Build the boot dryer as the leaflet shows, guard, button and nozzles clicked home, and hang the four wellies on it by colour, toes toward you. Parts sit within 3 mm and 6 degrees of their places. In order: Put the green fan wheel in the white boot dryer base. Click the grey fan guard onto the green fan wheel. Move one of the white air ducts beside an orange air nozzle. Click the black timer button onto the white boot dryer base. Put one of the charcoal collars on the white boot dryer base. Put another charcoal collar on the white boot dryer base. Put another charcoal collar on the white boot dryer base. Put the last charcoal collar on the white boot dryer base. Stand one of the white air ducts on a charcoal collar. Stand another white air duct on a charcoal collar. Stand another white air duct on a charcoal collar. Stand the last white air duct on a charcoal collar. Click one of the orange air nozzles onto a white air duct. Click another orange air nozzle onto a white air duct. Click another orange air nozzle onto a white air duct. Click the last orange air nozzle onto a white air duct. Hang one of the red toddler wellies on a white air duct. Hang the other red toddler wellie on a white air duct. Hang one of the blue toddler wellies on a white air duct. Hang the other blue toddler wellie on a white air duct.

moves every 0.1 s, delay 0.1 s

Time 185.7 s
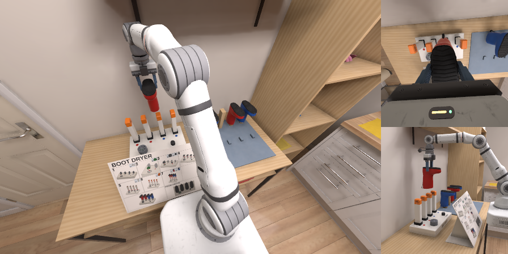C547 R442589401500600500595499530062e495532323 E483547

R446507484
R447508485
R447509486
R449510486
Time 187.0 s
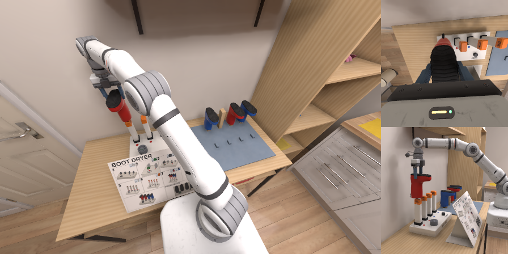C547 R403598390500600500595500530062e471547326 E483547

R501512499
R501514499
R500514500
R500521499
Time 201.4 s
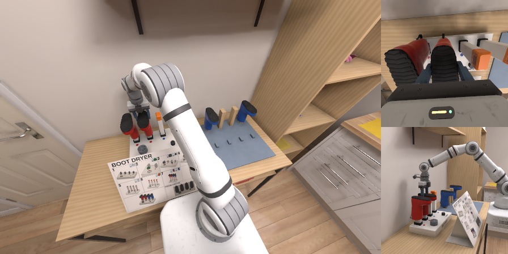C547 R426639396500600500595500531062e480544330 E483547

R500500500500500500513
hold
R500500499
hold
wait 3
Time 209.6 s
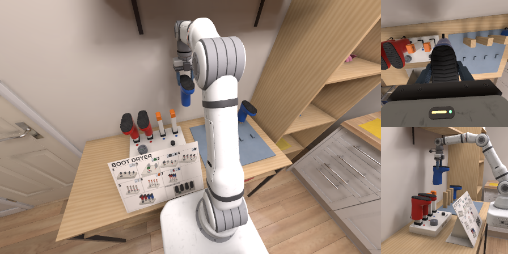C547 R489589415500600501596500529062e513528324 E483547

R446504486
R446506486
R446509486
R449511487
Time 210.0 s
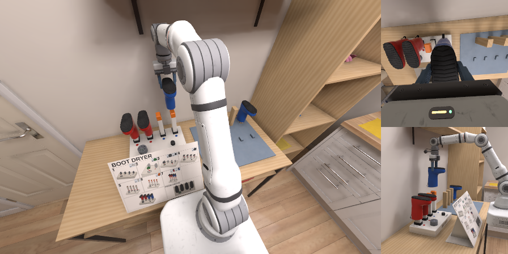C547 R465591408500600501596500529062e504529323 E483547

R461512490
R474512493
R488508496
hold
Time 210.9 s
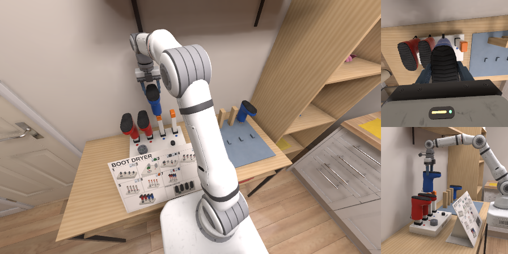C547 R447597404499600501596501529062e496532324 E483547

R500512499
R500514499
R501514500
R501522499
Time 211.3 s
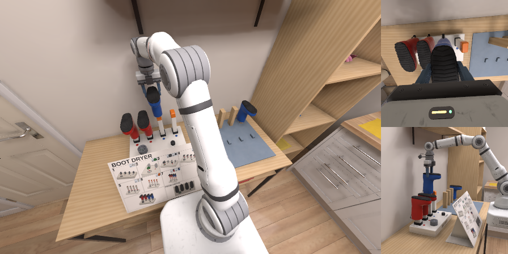C547 R447601403500600500595500530062e496533324 E483547

R500532500
R499540500
R500543500
R501544499
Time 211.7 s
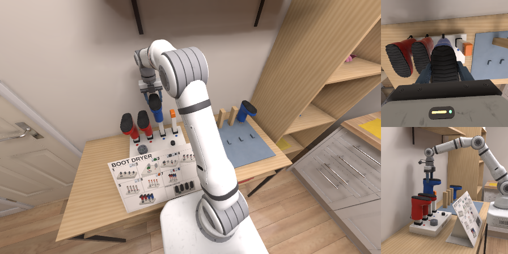C547 R447614403500600500595500530062e495534326 E483547

R501543499
R500538500
R500531500
R500520500
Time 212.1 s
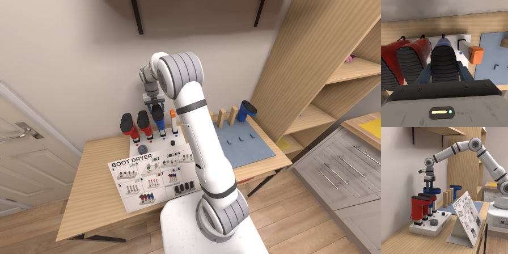C547 R447633403500600500595500530062e492538330 E483547

R500510499
R500503499
hold
hold
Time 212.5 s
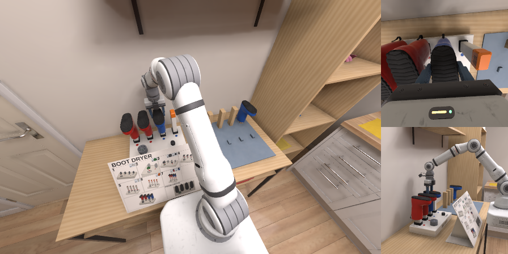C547 R447639403500600500595500530062e491540332 E483547

hold
R500500500499500500513
hold
hold
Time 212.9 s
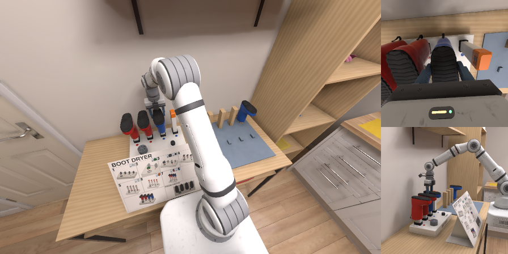C547 R447639403500600499595500530068e491540332 E483547

hold
R501499499
hold
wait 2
R500487500
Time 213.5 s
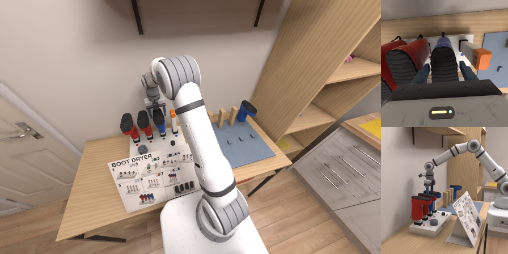C547 R447639403500600499595500530075e491540332 E483547

R501473500
R508464502501500500500
R517465504501500500500
R533473509502500501500
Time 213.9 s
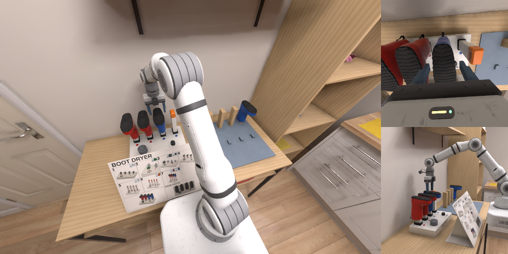C547 R449630404500600500595500530075e493537329 E483547

R547484513502500501500
R554492515502500501500
R555497516503500500500
R554500516503500500500
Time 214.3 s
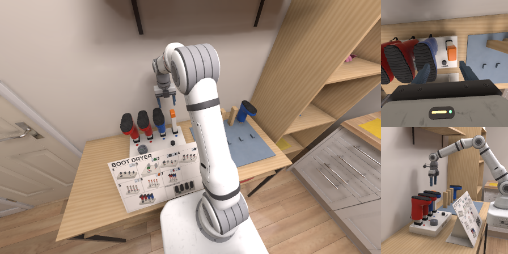C547 R466621409498600502595501530075e503532327 E483547

R555501515503500500500
R555502515503501501500
R555502515
R555503516503500500500
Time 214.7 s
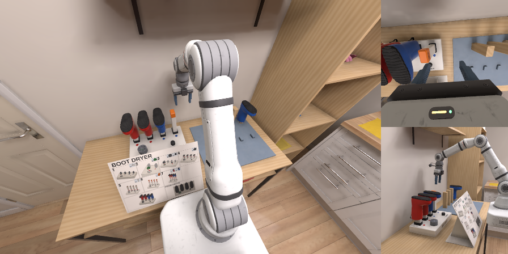C547 R490622415497600507595501530075e512530327 E483547

R555504516503500500500
R554505515503500500500
R554506515503500500500
R554507515503500501500
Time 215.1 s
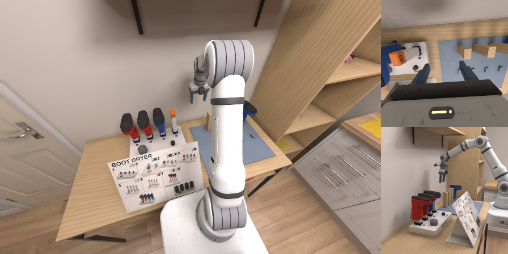C547 R513623422497599510595500530075e522531330 E483547

R555507515503500501500
R555507515503500500500
R554508516503500500500
R554509516503500500500
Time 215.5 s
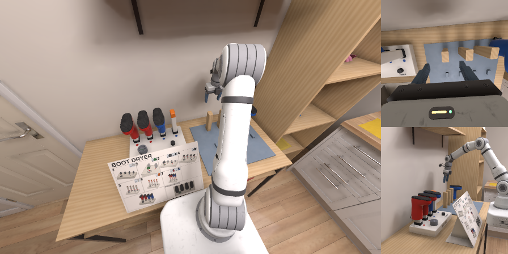C547 R536627429495599514595500530075e531534334 E483547

R554511515503501500500
R554511515503501501500
R553511515
R553512515503500500500
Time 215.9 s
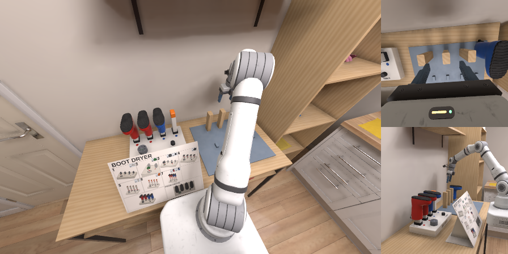C547 R559631436494598518596500530075e542541340 E483547

R553513515503500500500
R553513515503500500500
R553514515503500501500
R553515515503500501500
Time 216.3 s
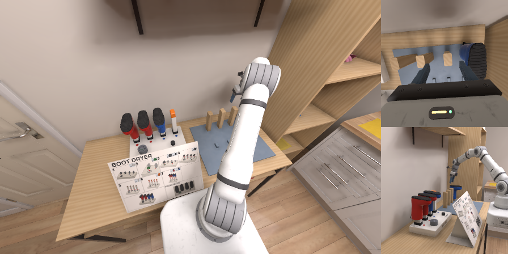C547 R582636442493597522595500530075e554551347 E483547

R550515514503500500500
R539515511502500500500
R526513507
R513508503
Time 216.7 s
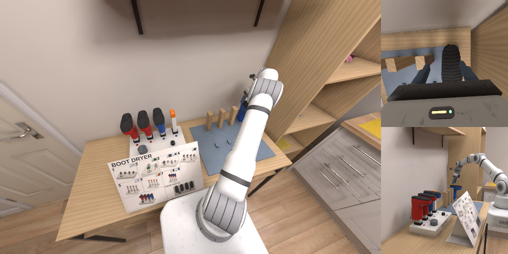C547 R602643448492597525595500530075e565566352 E483547

hold
hold
hold
R500506501500501500500
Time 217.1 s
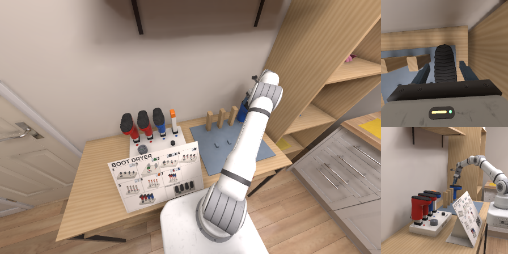C547 R606645449492596525595500530075e568569353 E483547

R500513501
R499518500500501499500
R499518500
R500516500
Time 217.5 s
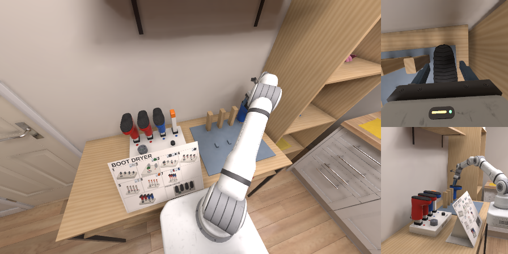C547 R606650449493596525596500529075e568570354 E483547

R500514500
R500508499
R500502499
hold
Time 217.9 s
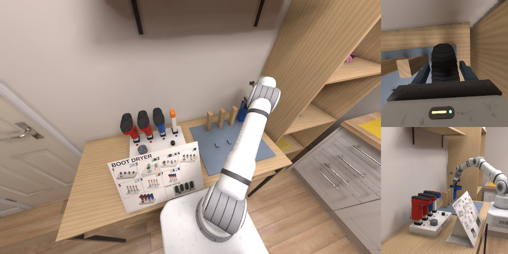C547 R606656449493597525596499529075e568572355 E483547

R500500500500500500478
hold
hold
hold
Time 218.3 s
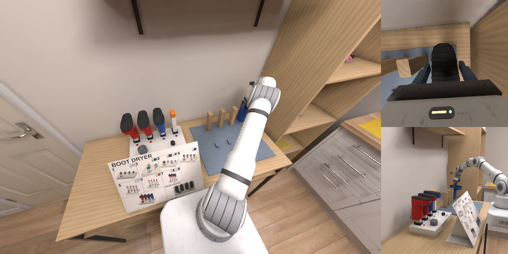C547 R606656449493597525596499529068e568572355 E483547

hold
hold
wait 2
R500486500
R500471500
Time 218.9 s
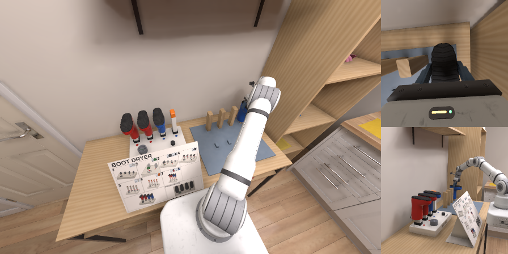C547 R606656449493597525596499529062e568572355 E483547

R500455500
R500448499500500500500
R500442499
R500442499
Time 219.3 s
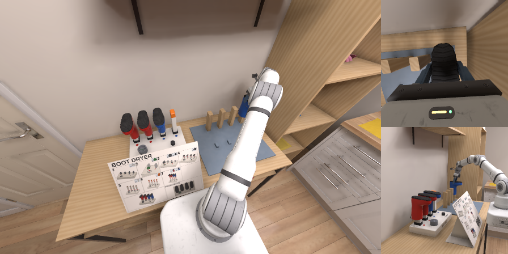C547 R606639449493597525596499529062e567567353 E483547

R500442500
R498444499
R488449497
R475454493
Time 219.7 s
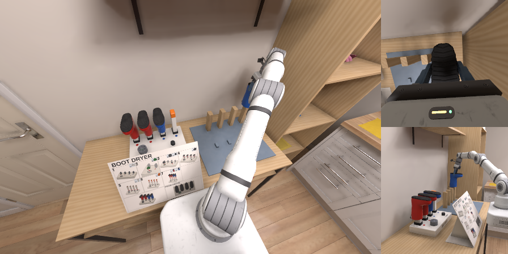C547 R605615449493597525596499528062e566565352 E483547

R461464490
R453475486
R448485485
R446490485
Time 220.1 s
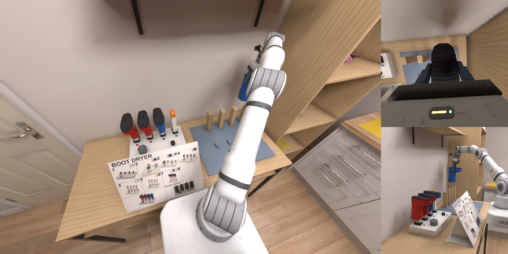C547 R591600445493596525596499528062e557551345 E483547

R445494485
R445495485
R446496484
R446496484
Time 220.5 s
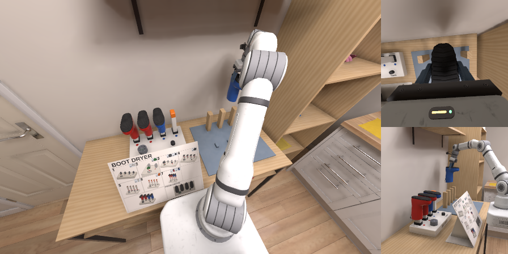C547 R567597439493596525596499528062e544536334 E483547

R446496484
R445496485
R445496485
R445496485
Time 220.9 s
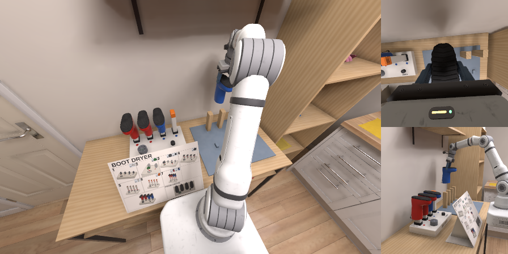C547 R544595432493596526596499528062e534529325 E483547

R446495485500499500500
R446495485
R446496485
R446496485
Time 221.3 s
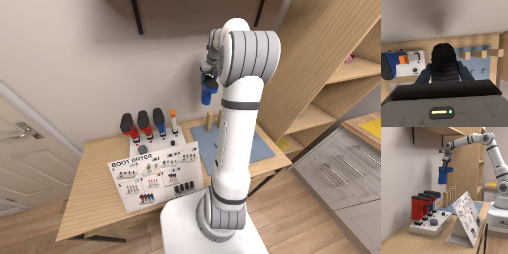C547 R521594426493596526596499529062e525524318 E483547

R445496485
R445496485
R445496485
R446496485
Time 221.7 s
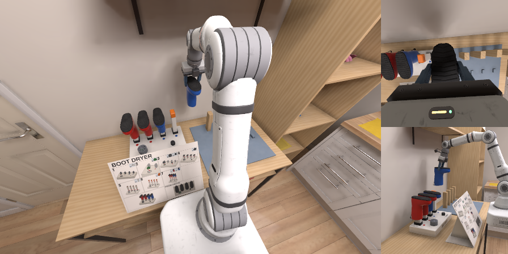C547 R497592419493596526596499529062e518522313 E483547

R447500485
R450504486
R463511489
R478515494
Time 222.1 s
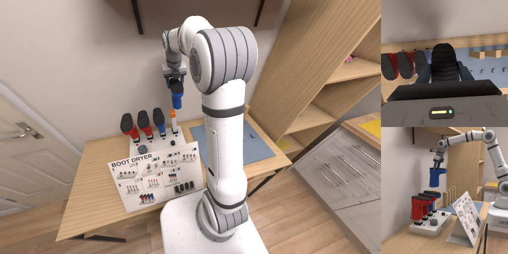C547 R475593413493596526596499529062e512522311 E483547

R492510497
R498503499
hold
hold
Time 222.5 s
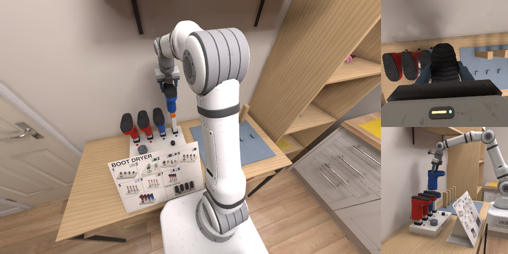C547 R469597411493596525596499529062e509523312 E483547

hold
hold
R501499500
hold
R501499500
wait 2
R500506499499499500500
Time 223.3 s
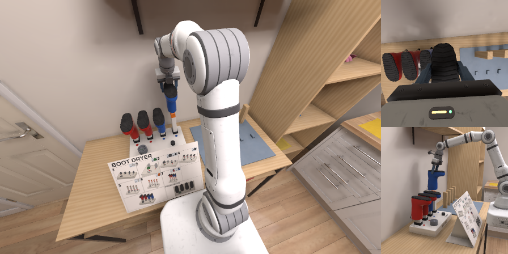C547 R469597411493596525596499529062e510523312 E483547

R501512499499498500500
R501514500
R500514500
R500522499
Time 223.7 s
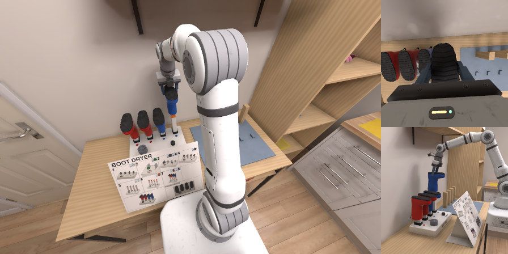C547 R469602411493597524595500531062e509523313 E483547

R500533499
R500540500
R500543500
R500544500
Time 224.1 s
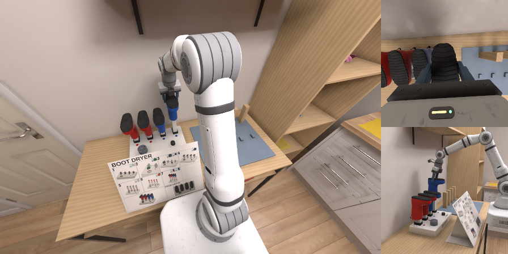C547 R469616411493597524595499531062e508525316 E483547

R500543500
R501538499
R501531499
R500519500
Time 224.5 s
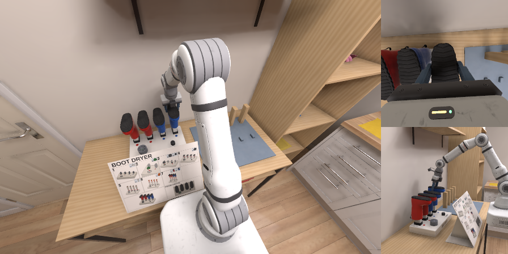C547 R469634411493597524595500531062e505529322 E483547

R500510500
hold
R500500499
hold
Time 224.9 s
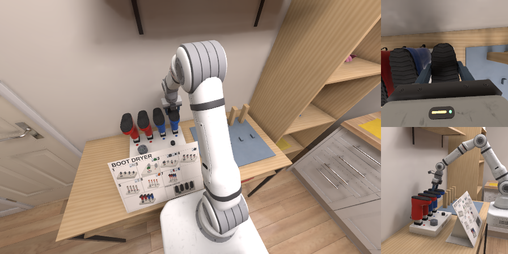C547 R469638411492597525595500531062e504530325 E483547

hold
R501501499499500500512
hold
hold
hold
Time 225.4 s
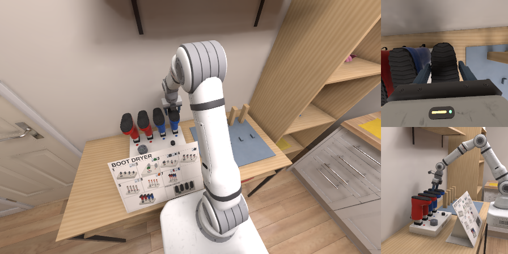C547 R469638411492597524595500531074e504530325 E483547

hold
R500499500
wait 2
R500487500
R500472499
R501457496
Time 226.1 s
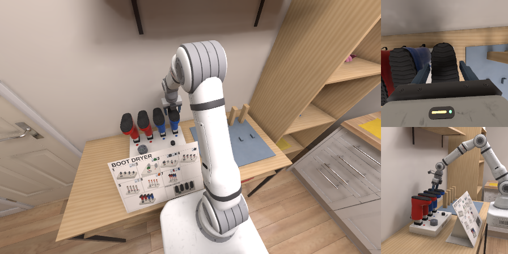C547 R469637411492597524595500531074e505530324 E483547

R503450492500500500535
R507450484
R510455476
R510466475
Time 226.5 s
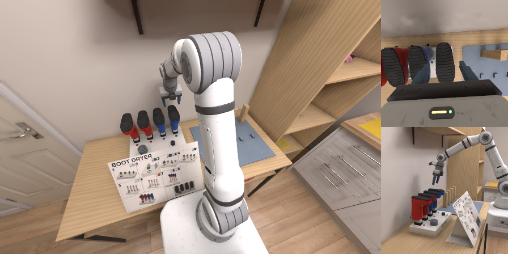C547 R471617408492597524595500531076e509524314 E483547

R508477480
R504489490
hold
hold
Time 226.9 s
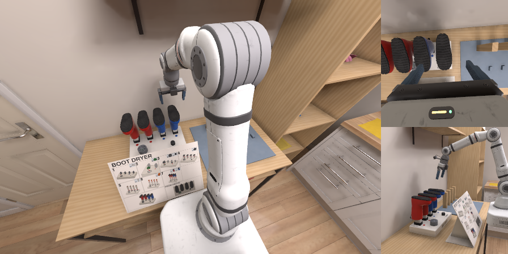C547 R474606400492597524595500531109e513520304 E483547

hold
hold
hold
hold
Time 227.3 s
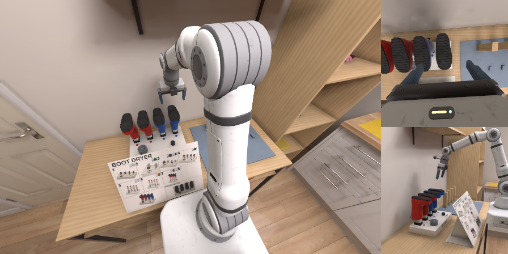C547 R474606400492597524595500531109e513520304 E483547

hold
hold
hold
hold
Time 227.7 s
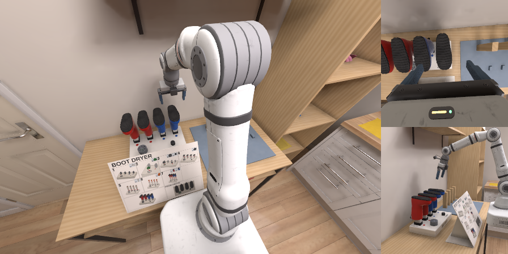C547 R474606400492597524595500531109e513520304 E483547

hold
hold
hold
hold
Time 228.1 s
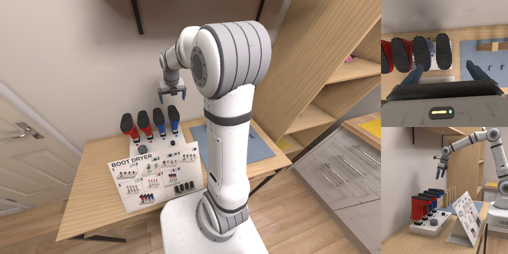C547 R474606400492597524595500531109e513520304 E483547

done
